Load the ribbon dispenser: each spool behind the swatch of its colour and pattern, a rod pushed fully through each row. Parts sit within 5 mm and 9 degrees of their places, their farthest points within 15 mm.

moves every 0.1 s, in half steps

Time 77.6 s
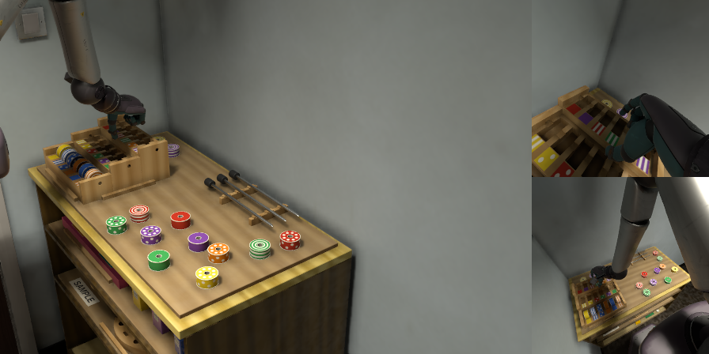C527 R409662634491595530562481576043t515507625i515586626m507544574r490540566l478539559e396536569

R546494635466492488500
R545502633466492488500
R542512628468492487500
R537524617472492488500
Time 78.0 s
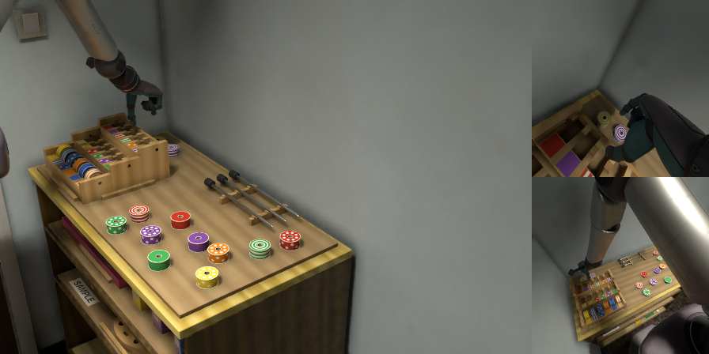C527 R416663655496599511557493582043t515507625i515586626m507544574r490540566l478539559e384540581

R529544592477492491500
R522564565484494494500
R513576536
R508578517
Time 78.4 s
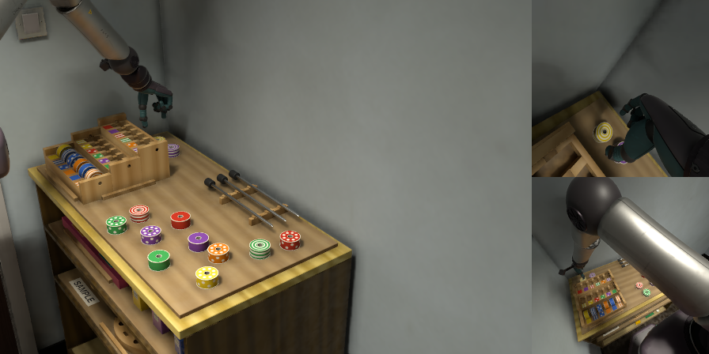C527 R421672668499600500554500584043t515507625i515586626m507544574r490540566l478539559e379553593

R500568502500500498500
R499552496
R499530496
R501514498
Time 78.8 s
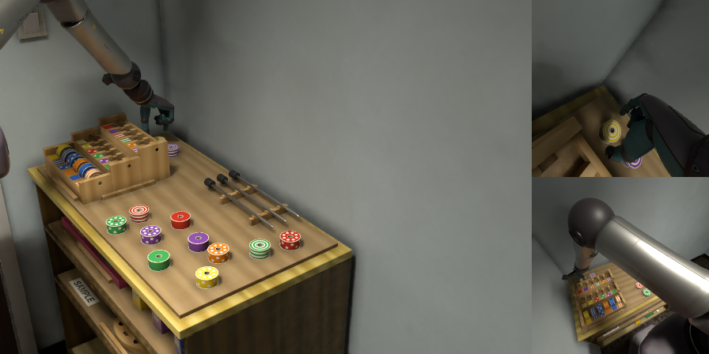C527 R421681668500600500554500584043t515507625i515586626m507544574r490540566l478539559e379561596

R502504500
hold
hold
R500498498
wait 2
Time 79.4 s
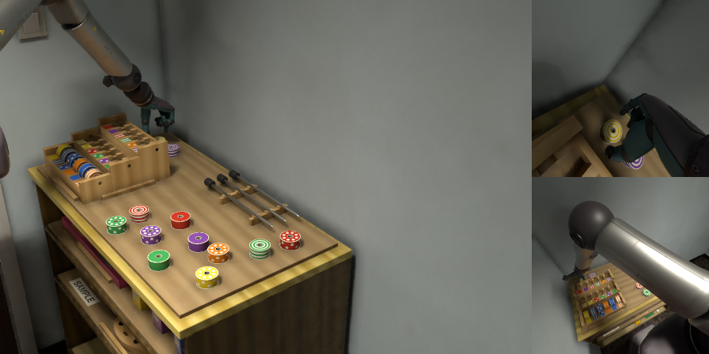C527 R421682669500600500554500584043t515507625i515586626m507544574r490540566l478539559e379562596

R500516498t500503500i500497500
R499534496
R499540496t500503500
R499532496t500503500i500497500
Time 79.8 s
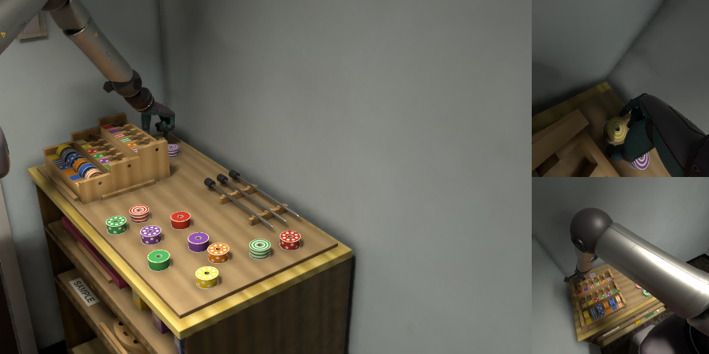C527 R421687668500600500554500584038t515510625i515584626m507544574r490540566l478539559e380565597

R500518498t500503500i500497500
Rt500503500i500497500
Rt500503500i500496500
Rt500503500i500495500
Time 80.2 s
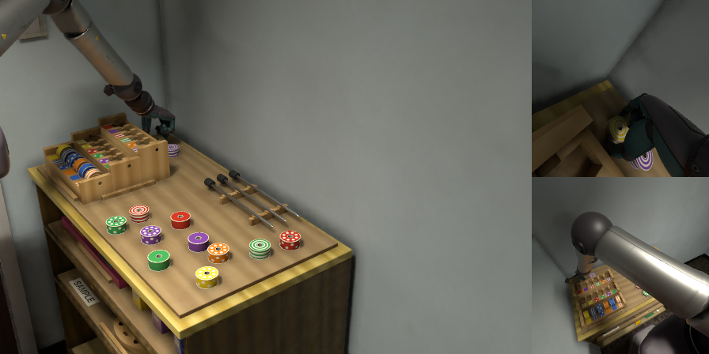C527 R421689668500600500554500584033t515514625i515579626m507544574r490540566l478539559e380567598

Rt500504500i500495500
Rt500504500i500494500
Rt500504500i500493500
R500496498t500501499i500496499
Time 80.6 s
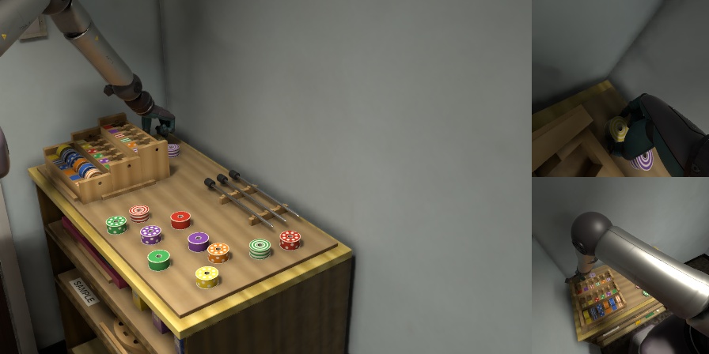C527 R421689669500600500554500584028t515516625i515574626m507544574r490540566l478539559e380567598

R500484498t500506499i500493498m500500499r500500499l500500499
R500466498t500507499m500500497r500500497l501500497
R500440498500498500500t500508499
R500418498m500500497r500500497l501500498
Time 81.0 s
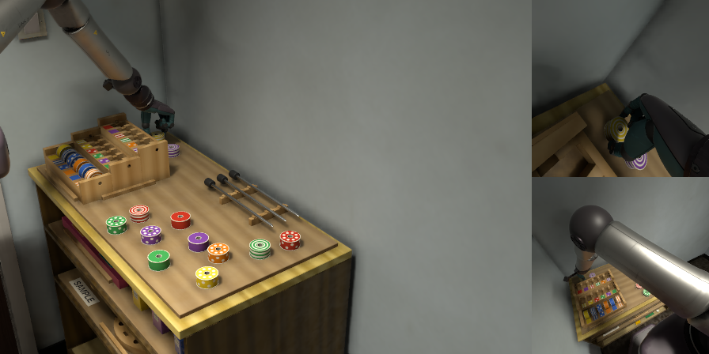C527 R421685669500600500554500584027t515516624i515573625m507544571r490540563l479540557e380564597

R501406494500496500500m500500497r500500497l500500498
R503402487500496500500m500500497l500500498
R510408467500492500500
R518416440500490500500t500506500m500500497r500501498l500501498
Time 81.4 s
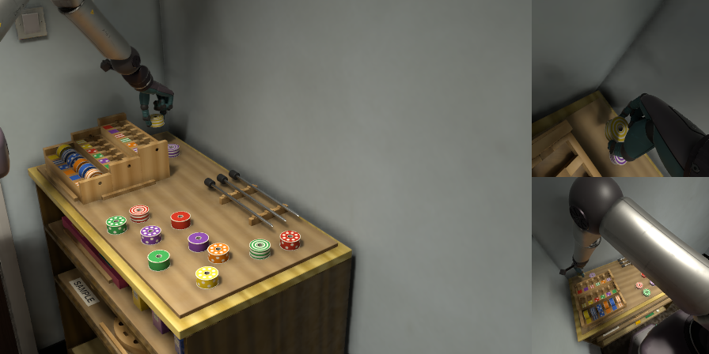C527 R422668666500600500551500586027t515517624i514574625m507544568r490540560l479540554e380552591

R531428408500488500500
R538438386500488500500
R544450370500486500500
R546460361500484500500
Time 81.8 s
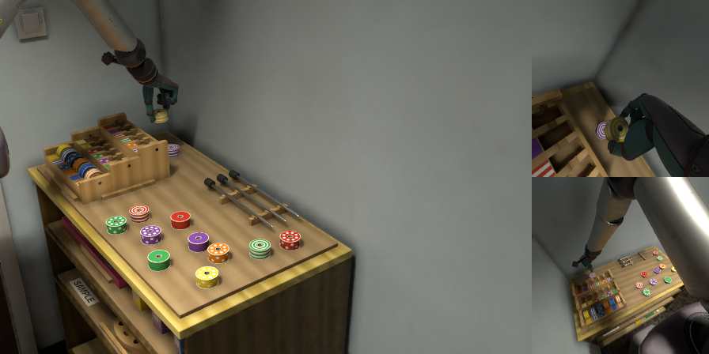C527 R428659648501600500546500589027t515516625i514573625m507544565r490541559l478541553e391539576

R547468357500484502500
R547474357500484502500
R547480357500484502500
R547486357500484500500
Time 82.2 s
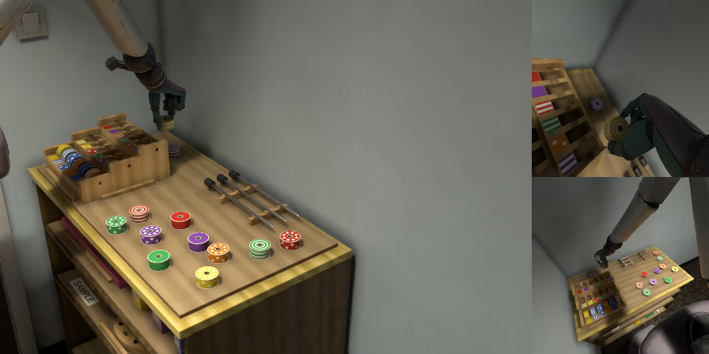C527 R436655626500600500537500593027t515516625i514573625m507544565r490541559l478541553e407534552

R546498359500484500500
R545510365500484500500
R541526381500484500500
R536542396500482500500
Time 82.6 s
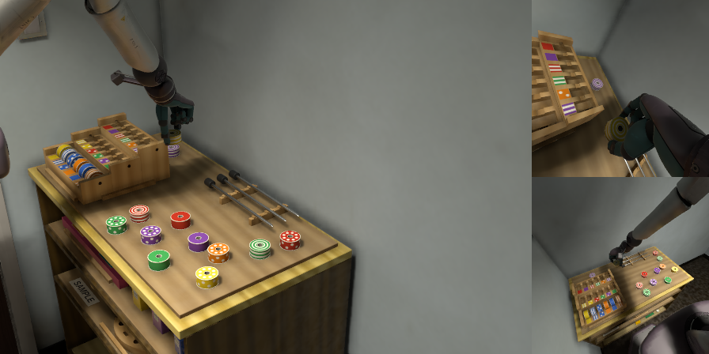C527 R443657605501600500529500596027t515516625i514573625m507544565r490541559l478541553e418537527

R526564423500482502500
R516582449500482502500
R508592473500484502500
R503594487500486500500
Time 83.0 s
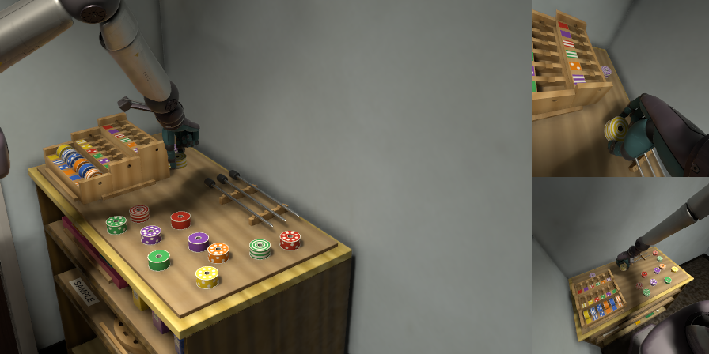C527 R446670597499600500519500598027t515516625i514573625m507544565r490541559l478541553e426551513

R499588496500490500500
R498578499500492498500
R498566499500494498500
R498556499500494498500
